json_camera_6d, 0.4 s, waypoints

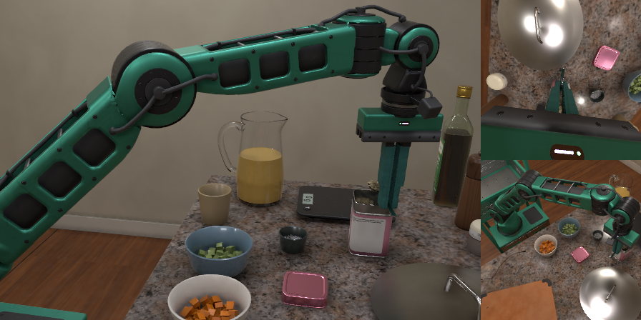R 265 72 846, -1 93 37, -100 0 -2, 7. Camera 491, 1 -94 -34
{"arm": {"position": [0.265, 0.072, 0.846], "rotation": [0.023, 0.371, -0.928, -1.000, 0.001, -0.024], "gripper": 0.007}}

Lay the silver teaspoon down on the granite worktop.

{"arm": {"position": [0.267, 0.072, 0.846], "rotation": [0.025, 0.330, -0.944, -0.986, 0.164, 0.032], "gripper": 0.000}}
